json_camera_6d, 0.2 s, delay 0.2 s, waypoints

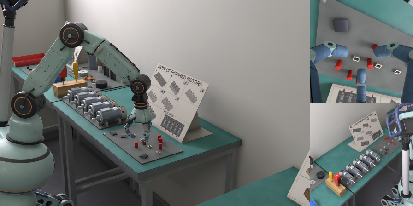R -61 156 1957, -1 93 37, -44 -34 83, 48, tips 0 -32 133, 28 16 133, -27 16 133. Base. Camera 1722, 0 -93 -36
{"arm": {"position": [-0.061, 0.156, 1.957], "rotation": [-0.898, 0.156, -0.412, -0.440, -0.337, 0.832], "gripper": 0.048, "thumb": [0.000, -0.032, 0.133], "index": [0.028, 0.016, 0.133], "middle": [-0.027, 0.016, 0.133]}, "base": [0.000, 0.000, 0.000]}

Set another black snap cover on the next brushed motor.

{"arm": {"position": [-0.041, 0.190, 1.920], "rotation": [-0.886, 0.168, -0.432, -0.464, -0.321, 0.826], "gripper": 0.047, "thumb": [0.000, -0.032, 0.133], "index": [0.028, 0.016, 0.133], "middle": [-0.027, 0.016, 0.133]}, "base": [0.000, 0.000, 0.000]}
